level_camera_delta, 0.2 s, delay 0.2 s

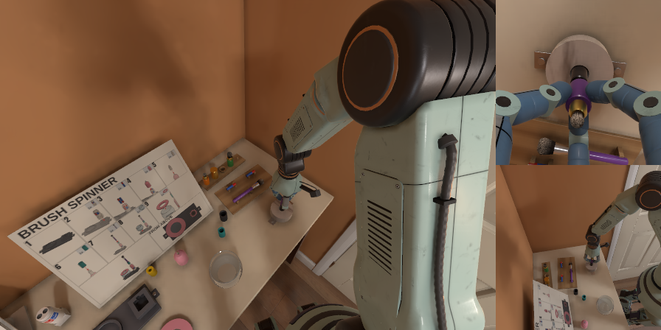R 122 636 381, 5 100 0, -91 4 -41, 14, tips 0 -15 146, 13 8 146, -13 8 146. Base. Camera 728, 0 77 64, 100 0 0

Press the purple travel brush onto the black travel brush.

R500519500500500500486t500521488i475485483m525484482 B500500500
